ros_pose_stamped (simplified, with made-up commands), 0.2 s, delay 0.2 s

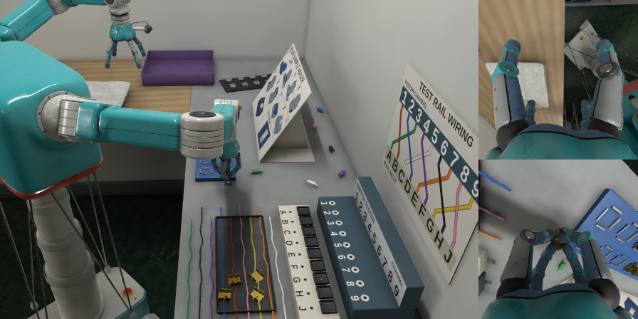R 395 -412 59, -1 0 -100, 85 53 -1, 22, tips 0 -17 124, 10 0 120, 0 18 123, -10 0 120. L 410 88 276, 0 0 -100, 0 -100 0, 126, tips 0 73 123, 73 0 123, 0 -73 123, -73 0 123. Base. Camera -362 -1168 870, 60 55 -58, 69 -73 2
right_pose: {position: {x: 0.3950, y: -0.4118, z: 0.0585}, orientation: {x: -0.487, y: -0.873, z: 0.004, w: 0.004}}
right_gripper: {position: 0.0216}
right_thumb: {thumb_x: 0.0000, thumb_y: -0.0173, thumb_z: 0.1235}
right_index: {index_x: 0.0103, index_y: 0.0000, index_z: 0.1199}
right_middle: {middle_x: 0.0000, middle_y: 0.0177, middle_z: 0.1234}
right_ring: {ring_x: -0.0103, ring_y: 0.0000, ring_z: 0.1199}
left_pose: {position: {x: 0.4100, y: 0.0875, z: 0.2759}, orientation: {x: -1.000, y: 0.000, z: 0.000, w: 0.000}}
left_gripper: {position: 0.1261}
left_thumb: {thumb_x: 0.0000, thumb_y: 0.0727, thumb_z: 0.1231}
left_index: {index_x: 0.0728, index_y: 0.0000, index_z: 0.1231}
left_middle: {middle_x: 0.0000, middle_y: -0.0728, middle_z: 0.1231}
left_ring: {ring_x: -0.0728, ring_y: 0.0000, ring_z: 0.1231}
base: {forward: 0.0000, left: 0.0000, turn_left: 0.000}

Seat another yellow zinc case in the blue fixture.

right_pose: {position: {x: 0.4770, y: -0.3256, z: 0.0582}, orientation: {x: -0.410, y: -0.912, z: 0.001, w: 0.004}}
right_gripper: {position: 0.0072}
right_thumb: {thumb_x: 0.0000, thumb_y: -0.0110, thumb_z: 0.1211}
right_index: {index_x: 0.0102, index_y: 0.0000, index_z: 0.1199}
right_middle: {middle_x: 0.0000, middle_y: 0.0080, middle_z: 0.1194}
right_ring: {ring_x: -0.0102, ring_y: 0.0000, ring_z: 0.1199}
left_pose: {position: {x: 0.4099, y: 0.0875, z: 0.2759}, orientation: {x: -1.000, y: 0.000, z: 0.000, w: 0.000}}
base: {forward: 0.0000, left: -0.0001, turn_left: 0.000}
